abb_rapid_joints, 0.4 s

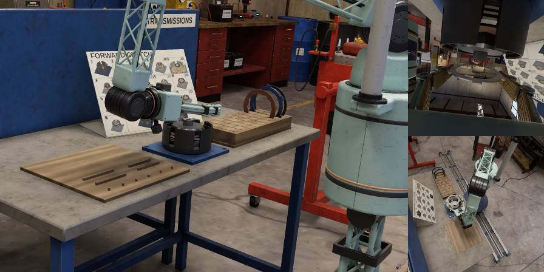R joints -47 68 103 -42 88 -6, 528 209 135, 0 -99 -15, 100 0 0, 138. Torso joints 241. Camera -522 1673 535, 55 -79 -27, -81 -59 8
MoveAbsJ [-47.5,67.7,103.2,-42.0,88.0,-6.2], vmax, fine, tool0;
g_MoveTo 138.4;
Set_torso [240.8];

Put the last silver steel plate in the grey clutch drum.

MoveAbsJ [-49.6,74.8,95.1,-41.3,97.4,-6.8], vmax, fine, tool0;
g_MoveTo 128.8;
